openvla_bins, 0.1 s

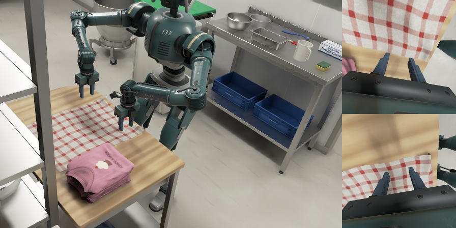R -432 -103 1788, -15 81 57, 72 -31 62, 48. L -211 55 1624, -14 80 59, 71 -33 62, 48. Base. Camera 1892, 14 -80 -58

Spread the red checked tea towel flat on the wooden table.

117 134 120 128 128 128 112 118 134 120 128 128 128 111 128 128 128
